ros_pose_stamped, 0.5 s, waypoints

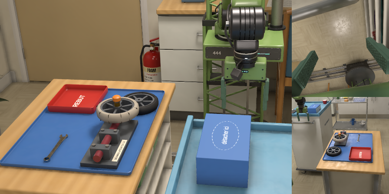R 985 83 949, 0 0 -100, 0 -100 0, 104. Base. Camera 2255 117 1600, -87 -22 -44, -22 97 -6
pose: {position: {x: 0.9851, y: 0.0830, z: 0.9494}, orientation: {x: 1.000, y: 0.000, z: 0.001, w: 0.000}}
gripper: {position: 0.1040}
base: {forward: 0.0000, left: 0.0000, turn_left: 0.000}

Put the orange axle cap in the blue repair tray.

pose: {position: {x: 0.8302, y: 0.1007, z: 0.9327}, orientation: {x: 0.990, y: 0.140, z: 0.000, w: -0.001}}
